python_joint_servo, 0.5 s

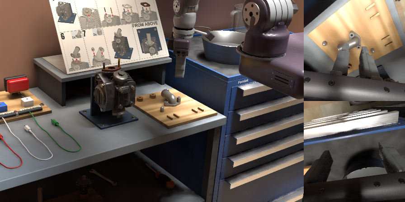R joints -8 0 35 122 0 23 8, 314 -156 222, 0 0 -100, 0 100 0, 94. L joints -4 18 51 88 -2 24 51, 405 168 128, -2 1 -100, -71 70 2, 24. Torso joints 839. Base. Camera -792 1210 703, 72 -56 -40, -59 -80 6
right.servo_j([-0.132, -0.005, 0.608, 2.137, -0.003, 0.401, 0.135])
right.gripper.move(0.094)
left.servo_j([-0.068, 0.319, 0.885, 1.535, -0.028, 0.418, 0.884])
left.gripper.move(0.024)
torso.move(0.839)
base.move(0.000, 0.000, 0.000)

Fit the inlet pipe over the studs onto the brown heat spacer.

right.servo_j([-0.131, -0.006, 0.609, 2.139, 0.000, 0.401, 0.131])
left.servo_j([-0.107, 0.449, 0.926, 1.461, -0.005, 0.315, 1.136])
